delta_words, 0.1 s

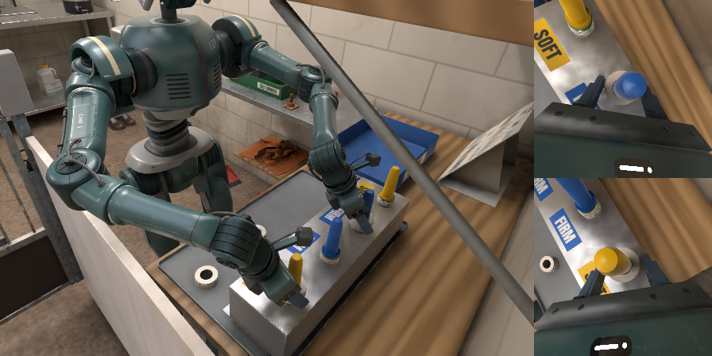R 73 543 406, 48 84 27, 47 1 -88, 63. L 255 543 606, 54 84 6, 10 1 -100, 64. Base. Camera 690, 3 58 81, 100 -5 0

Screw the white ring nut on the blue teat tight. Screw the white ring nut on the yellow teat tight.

R away 1 tipnear 1 ccw 8 close 13 L left 1 away 1 ccw 7 close 14 B500500500
